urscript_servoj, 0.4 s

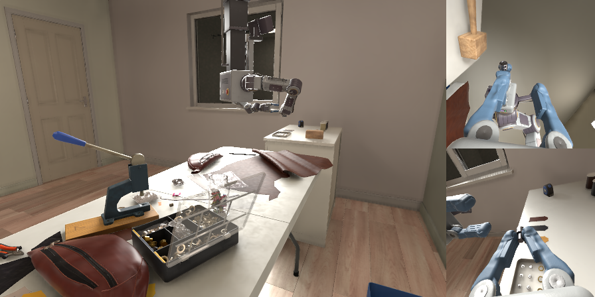R joints 87 39 44 113 -38 10 -108, 401 -13 186, 49 85 -17, 87 -50 0, 6. L joints 46 54 81 129 -39 14 130, 366 49 213, 71 -71 0, 0 0 100, 30. Torso joints 528. Base. Camera -602 -1771 363, 27 94 -23, 96 -28 -1
servoj([1.5245, 0.6753, 0.7598, 1.9793, -0.6642, 0.1819, -1.8822]) # right
rq_move(235) # right
servoj([0.7972, 0.9459, 1.4160, 2.2448, -0.6873, 0.2461, 2.2769]) # left
rq_move(148) # left
set_torso([0.528])
set_base([0.000, 0.000, 0.0000])

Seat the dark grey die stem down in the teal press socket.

servoj([1.4325, 0.6954, 0.8050, 1.9891, -0.8274, 0.1116, -1.9916]) # right
rq_move(255) # right
servoj([0.8100, 0.8747, 1.4252, 2.2154, -0.6836, 0.2957, 2.2721]) # left
set_base([0.000, 0.000, -0.0001])
